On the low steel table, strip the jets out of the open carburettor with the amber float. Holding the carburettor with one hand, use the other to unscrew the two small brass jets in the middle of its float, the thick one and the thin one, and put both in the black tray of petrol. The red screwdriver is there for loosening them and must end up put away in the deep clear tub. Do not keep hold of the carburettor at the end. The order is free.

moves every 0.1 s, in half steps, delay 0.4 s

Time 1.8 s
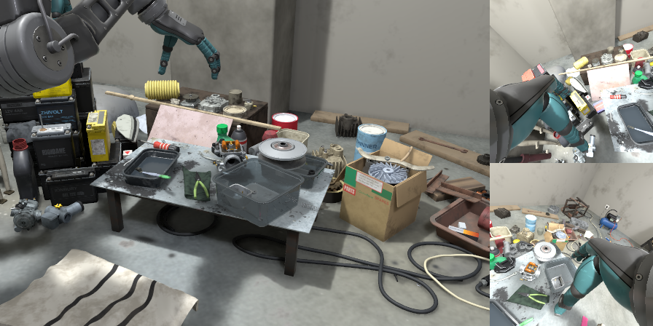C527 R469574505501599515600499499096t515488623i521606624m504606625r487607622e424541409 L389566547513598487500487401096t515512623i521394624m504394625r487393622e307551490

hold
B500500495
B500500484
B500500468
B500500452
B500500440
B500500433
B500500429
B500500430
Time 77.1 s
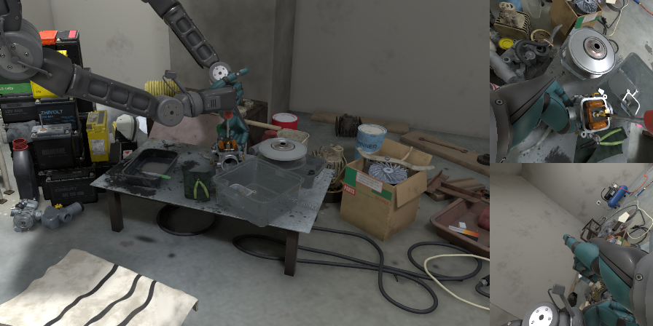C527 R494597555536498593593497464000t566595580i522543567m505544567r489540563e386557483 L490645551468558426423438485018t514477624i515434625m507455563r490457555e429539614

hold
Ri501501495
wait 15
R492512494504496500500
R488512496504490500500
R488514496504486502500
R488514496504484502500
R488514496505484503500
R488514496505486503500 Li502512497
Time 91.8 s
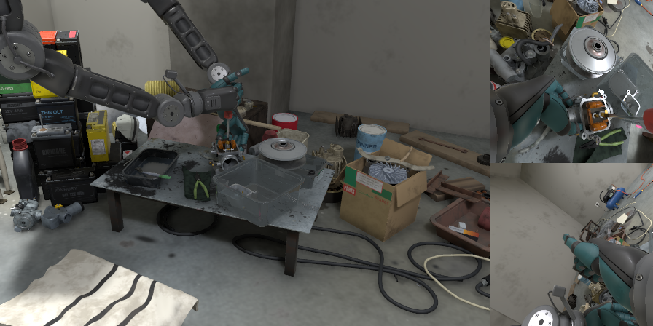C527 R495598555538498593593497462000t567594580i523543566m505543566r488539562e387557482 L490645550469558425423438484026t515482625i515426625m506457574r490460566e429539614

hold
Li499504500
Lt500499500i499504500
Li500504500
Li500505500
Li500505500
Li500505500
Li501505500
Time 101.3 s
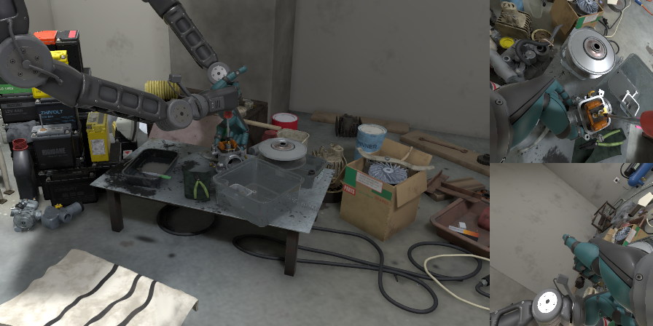C527 R491598556514498599599496486000t567594580i522542566m505543566r488539562e394559470 L490644550469558425423438483034t515489624i515423625m507457569r490458561e429539614

Lm500500501
R497500496502500501500
R497500492504500502500
R503496490508508502500
R512490495506520501500
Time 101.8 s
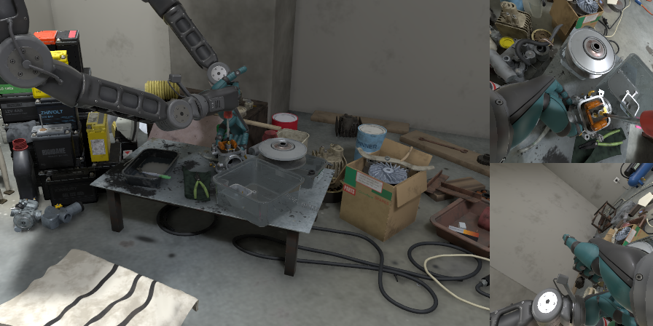C527 R491598556514498599599496486000t567594580i522542566m505543566r488539562e394559470 L490644550469558425423438483030t515484624i515423625m506456574r490460566e429539614

R517488502503530499500r500502496e467496548
R516494504500534500500e469494554
R512498499500528500500e478494545
Re488496523
hold
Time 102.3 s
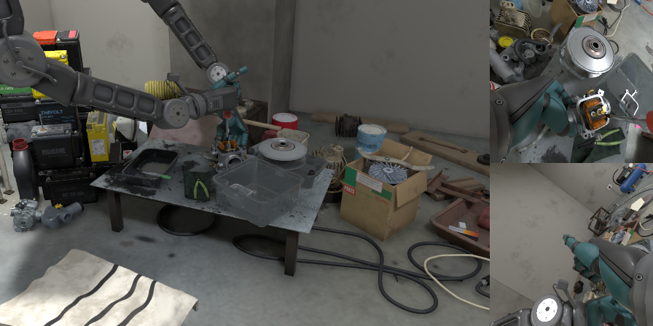C527 R493596554526496597597497474000t566595580i522542566m505543566r488539562e389558475 L490644549469558425423438484030t515484624i515423625m506456574r490460566e429539615

hold
hold
L496502503503494495500t500497500i500502500
L491502505505488489500t500491499i500508499m500500498r500500498
L491500505506486487500t500496500i500503500m501500500r500499500
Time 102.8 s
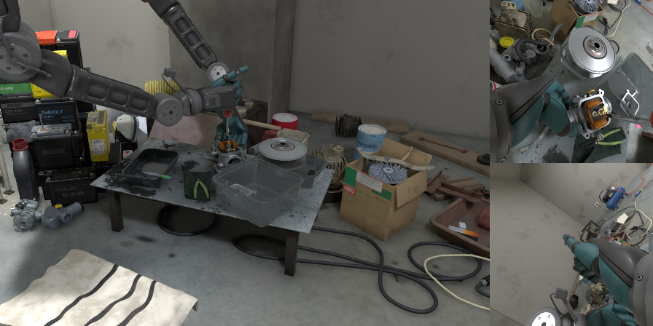C527 R495596553538496593593497462000t566595580i522542566m505543566r488539562e386558481 L490644549469558425423438484030t515484624i515423625m506456574r490460566e429539614

L493498501504488488500t499500500i500499500m500500501r500500501e503488521
L492498498501492489500
L490500497503492490500
L490500497503490490500e462522513
R497502501 L489500495502488487500t500502500e447532507
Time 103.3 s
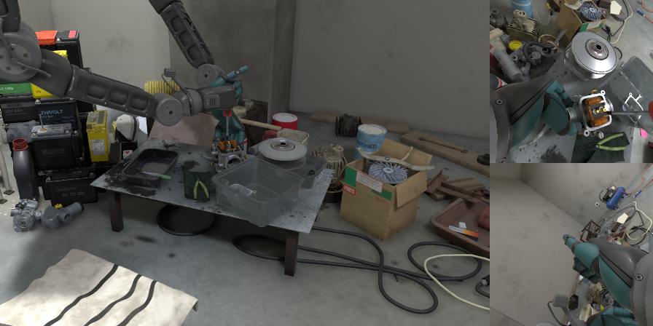C527 R495596554537496593593497462000t566595580i522542566m505543566r488539562e386558481 L488645550480563425420445475024t515481624i515426625m507456574r490459565e430536619

L494498499504490488500e443534503
L499500506504492493500
hold
hold
hold
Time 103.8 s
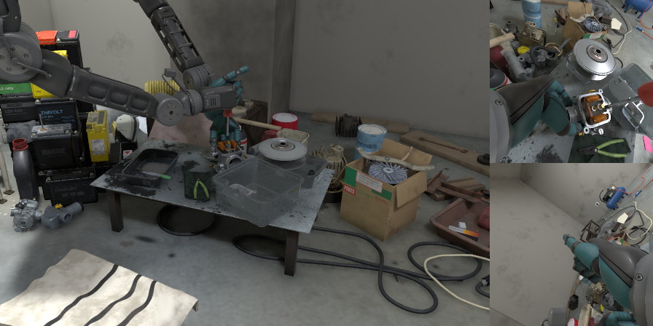C527 R495596554537496593593497463000t566595580i522542566m505543566r488539562e387558481 L486644549493566425418453467027t515483624i515424625m506456575r490460566e419542622

hold
L499500497500506500500t500496500i499503500
L504502497500512500500i500503500m500500499r500500499
L509500500500512500500t501490499i501508499m500500497r500500498
L512500504500512500500t500497500i500502500m500500499r500500499
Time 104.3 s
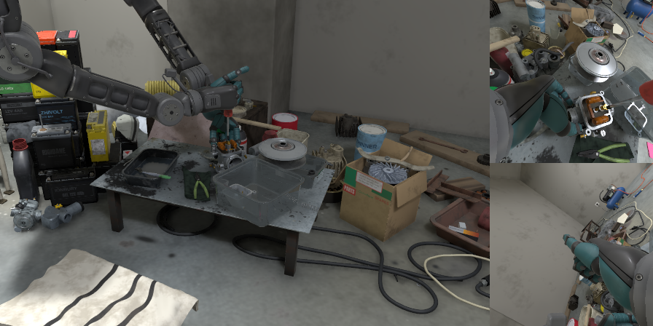C527 R495596554537496593593497462000t566595580i522542566m505543566r488539562e387558481 L487644550495566425418455465028t515483624i515424625m506456575r490460566e417543622

L508500502499512502500t501493499i500506499m500500499r500500499
L508502502500512500500t501492499i500505500m500500498r500499498
L505502498500512500500t500500501i500498500m500500502r500500501
L506502501500512500500t499501500i499495501m500500502
L507504499500512500500
